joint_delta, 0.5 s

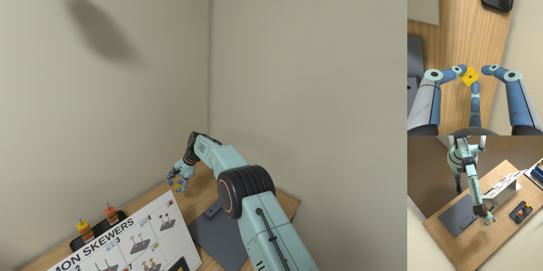R joints -6 59 43 25 65 -17, 715 176 145, 13 40 -91, 96 19 22, 33, tips 0 -26 146, 19 11 145, -22 13 146. Torso joints 317. Base. Camera 58 190 738, 86 -19 -47, -21 -98 0

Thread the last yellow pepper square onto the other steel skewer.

R391463532433399774484t500503499i499500500m503496499 B500500500
